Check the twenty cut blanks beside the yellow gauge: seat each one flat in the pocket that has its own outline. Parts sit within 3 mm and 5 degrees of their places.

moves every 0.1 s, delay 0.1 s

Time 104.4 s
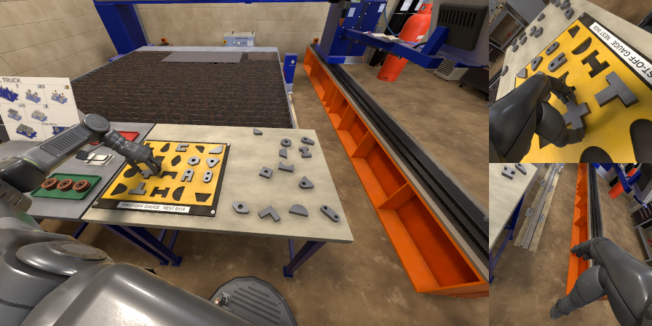C547 R621585272500600500534500594096t515488623i521606624m504606625r487607622l472604602e618531171 L401628357500600500400500508053t514489624i524422625m506421625r490457556l478458551e376570288 E520545

L501493500500500500500t500501500i500497500m500497500
L501488500t500502500i500497500m500497500
L503483499500504500500t500503500i500495500m500495500r500500503l501502502
L508479498499509500500t501501500r500501504l500501503
L516482496500514500500r500502507l501502505
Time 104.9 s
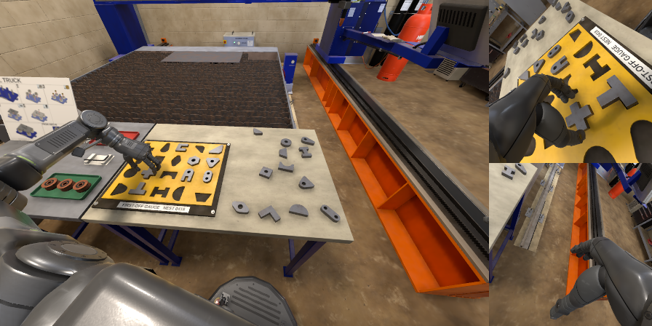C547 R621585272500600500534500594096t515488623i521606624m504606625r487607622l472604602e618531171 L401624357500600500401500511060t514492624i524417625m506417625r490457557l478458552e376568288 E520545

L524489492500518500500l500501504
L530495489499520500500r500500504
L535498487499520500500r500500502l500500502
L537499486500519500500r500500502
L537499486500519500500l500500502
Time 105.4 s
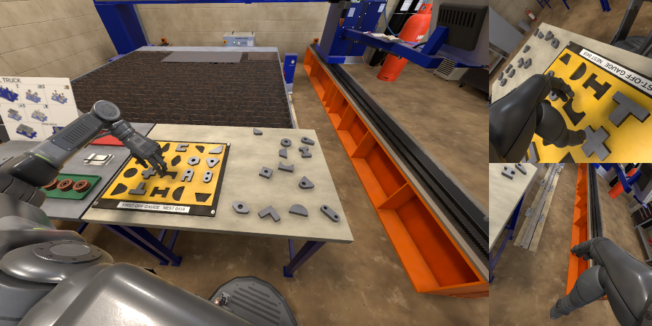C547 R621585272500600500534500594096t515488623i521606624m504606625r487607622l472604602e618531171 L414619352500600500409500541062t515492624i524415625m506415625r490459564l478460557e379573292 E520545

L537499486500520500500r500500502
L537499486500520500500
L537500486499519500500l501500501e514512514
L537500486499519500500e514506516
L537499487500520499500e514501517
